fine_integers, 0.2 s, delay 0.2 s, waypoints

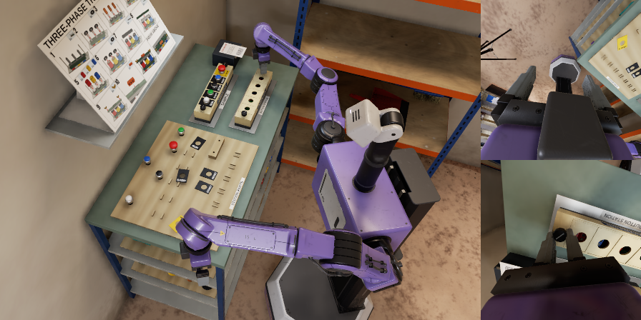R 168 -815 91, -9 -6 -99, 5 100 -7, 23. L 565 160 319, 0 0 -100, 0 -100 0, 94. Base. Camera 569 610 1397, -13 -58 -81, -98 18 3
16804,-81496,9121,-807,-30536,973,2349,56543,16040,31905,-31410,-7,14,9400,0,0,0

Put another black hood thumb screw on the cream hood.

16840,-81299,9121,7268,-29832,1357,3103,56494,15973,31907,-31414,-6,-4,9400,-13,0,-11
